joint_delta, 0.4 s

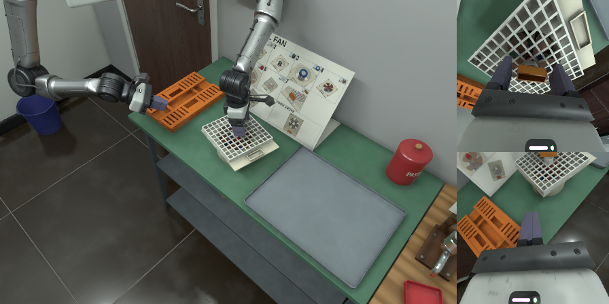R joints 12 22 -47 112 -134 44 -25, 391 40 178, 30 83 -47, 94 -34 0, 0. L joints 75 40 -109 88 68 -64 -69, 543 265 135, 9 12 -99, 81 -59 0, 68. Torso joints 556. Base. Camera 1251 -92 958, -58 25 -77, 39 92 0

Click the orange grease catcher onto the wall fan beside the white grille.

L513466450545343421645500 B500500500
